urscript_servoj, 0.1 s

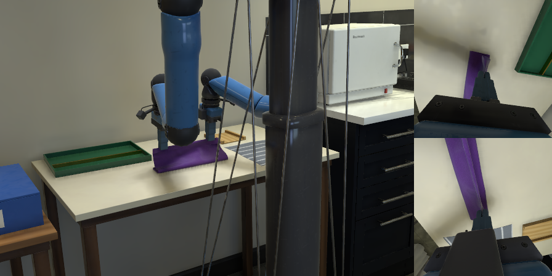R joints -15 -6 119 -3 -108 -64, 397 -144 89, 10 -3 -99, 97 -21 11, 2. L joints -26 4 108 -2 -106 -76, 434 47 90, 11 -2 -99, 97 -21 11, 2. Torso joints 722. Base. Camera -956 1025 568, 73 -63 -26, -66 -75 -4
servoj([-0.2555, -0.1091, 2.0802, -0.0535, -1.8763, -1.1212]) # right
rq_move(251) # right
servoj([-0.4606, 0.0645, 1.8911, -0.0297, -1.8480, -1.3322]) # left
rq_move(250) # left
set_torso([0.722])
set_base([0.000, 0.000, 0.0000])

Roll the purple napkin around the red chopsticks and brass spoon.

servoj([-0.1948, -0.0090, 1.9272, -0.0170, -1.8863, -1.1689]) # right
rq_move(255) # right
servoj([-0.4326, 0.1738, 1.7098, -0.0113, -1.8451, -1.3539]) # left
rq_move(255) # left
set_base([0.000, 0.000, -0.0002])
